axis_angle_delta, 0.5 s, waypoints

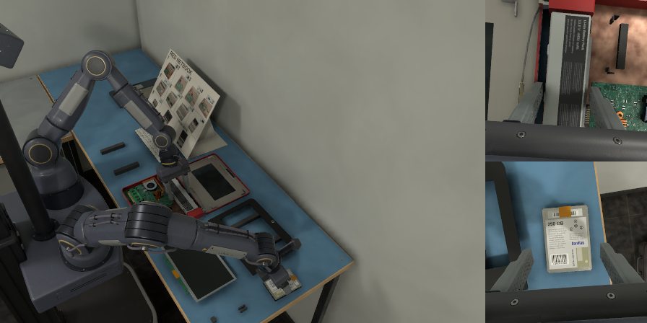R 503 -554 56, 35 -2 -93, -6 -100 0, 84. L 423 -65 25, 0 -37 -93, -100 -1 1, 57. Base. Camera -7 -1016 1160, 44 58 -68, 83 -56 5

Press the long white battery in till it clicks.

right position: 0.0 0.0 0.0; rotation: 0.44 -0.83 0.34 0.4
left position: -0.1 0.0 1.5; rotation: -0.99 0.11 -0.03 0.6
base: 0.0 0.0 0.0
